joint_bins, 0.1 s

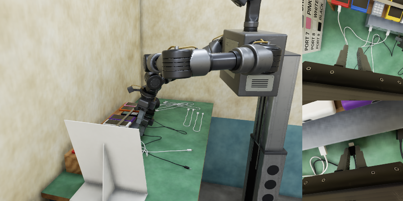R joints 60 15 -88 70 -64 -40 150, 581 -145 41, 29 -8 -95, -25 -97 0, 15. L joints 92 27 -100 104 -72 -16 151, 568 160 262, 30 -8 -95, -25 -97 0, 24. Torso joints 921. Base. Camera 485 1240 732, 3 -94 -33, -100 -3 0

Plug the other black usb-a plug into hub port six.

129 128 128 126 128 129 126 0 128 128 128 128 128 128 128 55 128 128 128 128
